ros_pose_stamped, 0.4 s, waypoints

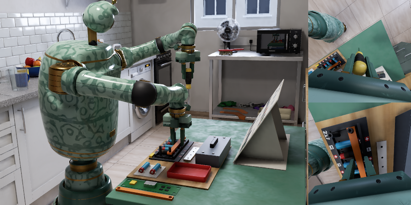R 444 15 43, 0 1 -100, 100 -8 0, 28. L 430 310 274, -3 5 -100, 78 63 1, 29. Base. Camera 768 -1375 568, -28 93 -24, 96 28 -3
right_pose: {position: {x: 0.4445, y: 0.0153, z: 0.0425}, orientation: {x: -0.736, y: -0.677, z: -0.004, w: 0.001}}
right_gripper: {position: 0.0279}
left_pose: {position: {x: 0.4304, y: 0.3102, z: 0.2740}, orientation: {x: -0.429, y: -0.903, z: -0.014, w: 0.023}}
left_gripper: {position: 0.0291}
base: {forward: 0.0000, left: 0.0000, turn_left: 0.000}

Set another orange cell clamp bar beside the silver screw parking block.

right_pose: {position: {x: 0.4446, y: 0.0152, z: 0.0455}, orientation: {x: -0.738, y: -0.675, z: -0.003, w: 0.000}}
right_gripper: {position: 0.0000}
left_pose: {position: {x: 0.4305, y: 0.3098, z: 0.2742}, orientation: {x: -0.428, y: -0.903, z: -0.013, w: 0.029}}
left_gripper: {position: 0.0190}
base: {forward: 0.0001, left: -0.0001, turn_left: 0.000}
